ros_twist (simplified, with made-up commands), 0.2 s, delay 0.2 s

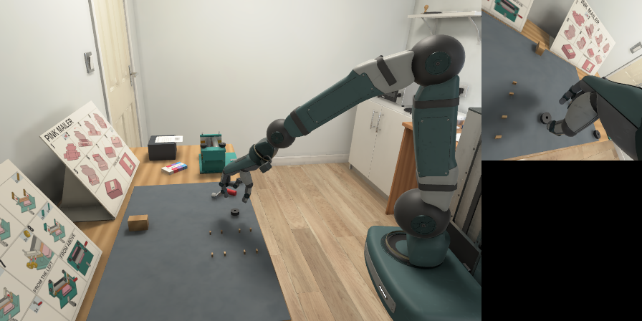R 509 -140 75, 3 -1 -100, 94 -33 4, 27, tips 15 18 124, 15 76 125, 6 43 74. Base. Camera 444 652 527, 6 -92 -39, -100 -7 1

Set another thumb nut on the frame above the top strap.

twist: {linear: {x: 0.003, y: 0.002, z: -0.093}, angular: {x: 0.04, y: 0.02, z: 0.00}}
gripper: {position: 0.027}
thumb: {thumb_x: 0.000, thumb_y: 0.000, thumb_z: 0.000}
index: {index_x: 0.000, index_y: 0.000, index_z: 0.000}
middle: {middle_x: 0.000, middle_y: 0.000, middle_z: 0.000}
cmd_vel: {linear: {x: 0.000, y: 0.000}, angular: {z: 0.00}}
